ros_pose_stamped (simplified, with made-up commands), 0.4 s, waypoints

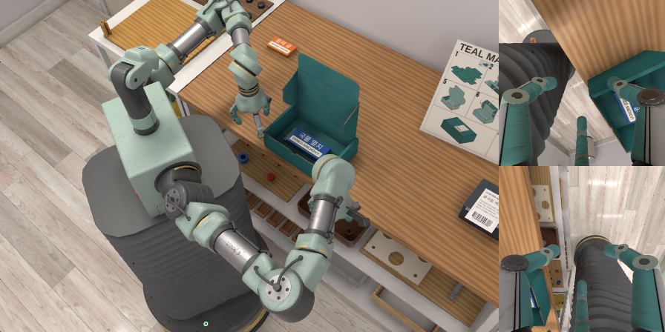R 356 -380 157, 1 0 -100, -100 9 -1, 76, tips 0 -46 146, 40 23 146, -40 23 147. L 330 55 114, 0 -1 -100, 92 39 0, 86, tips 0 52 147, 44 -25 147, -44 -25 147. Base. Camera 38 -902 1346, 14 55 -83, 91 -41 -12
right_pose: {position: {x: 0.3565, y: -0.3799, z: 0.1565}, orientation: {x: -0.674, y: 0.739, z: -0.002, w: 0.004}}
right_gripper: {position: 0.0761}
right_thumb: {thumb_x: 0.0000, thumb_y: -0.0459, thumb_z: 0.1462}
right_index: {index_x: 0.0399, index_y: 0.0230, index_z: 0.1465}
right_middle: {middle_x: -0.0399, middle_y: 0.0233, middle_z: 0.1466}
left_pose: {position: {x: 0.3303, y: 0.0546, z: 0.1145}, orientation: {x: 0.551, y: 0.834, z: -0.002, w: 0.004}}
left_gripper: {position: 0.0858}
left_thumb: {thumb_x: 0.0000, thumb_y: 0.0515, thumb_z: 0.1467}
left_index: {index_x: 0.0437, index_y: -0.0254, index_z: 0.1467}
left_middle: {middle_x: -0.0439, middle_y: -0.0252, middle_z: 0.1468}
base: {forward: 0.0000, left: 0.0000, turn_left: 0.000}

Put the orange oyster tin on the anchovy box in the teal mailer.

right_pose: {position: {x: 0.3565, y: -0.3804, z: 0.1563}, orientation: {x: -0.673, y: 0.740, z: 0.000, w: 0.005}}
right_gripper: {position: 0.0760}
right_thumb: {thumb_x: 0.0000, thumb_y: -0.0465, thumb_z: 0.1462}
right_index: {index_x: 0.0400, index_y: 0.0228, index_z: 0.1464}
right_middle: {middle_x: -0.0400, middle_y: 0.0238, middle_z: 0.1467}
left_pose: {position: {x: 0.3458, y: 0.1614, z: 0.1217}, orientation: {x: 0.551, y: 0.834, z: -0.001, w: 0.000}}
left_gripper: {position: 0.0861}
left_thumb: {thumb_x: 0.0000, thumb_y: 0.0513, thumb_z: 0.1467}
left_index: {index_x: 0.0435, index_y: -0.0253, index_z: 0.1467}
left_middle: {middle_x: -0.0442, middle_y: -0.0253, middle_z: 0.1468}
base: {forward: 0.0001, left: 0.0002, turn_left: 0.000}
